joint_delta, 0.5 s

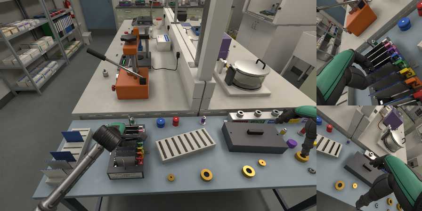R joints 43 115 -60 127 80 -34 27, 360 -425 276, 0 1 -100, 100 0 0, 96, tips 15 -12 123, 21 106 124, 4 106 125, -13 107 122, -28 104 102. L joints 11 22 -32 108 -5 -74 40, 476 140 110, 9 8 -99, -99 -6 -10, 10, tips 15 -34 125, 24 -59 126, 7 -59 125, -10 -41 63, -22 -40 56. Torso joints 442. Base. Head -2 41. Camera 85 -3 649, 75 -3 -66, -4 -100 0

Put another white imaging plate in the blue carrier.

R500501501503497499503500t500500500i500500500r500500500 L496557559599584434462500t500501500i500500500m500500500r500500502l501500503 B500500500
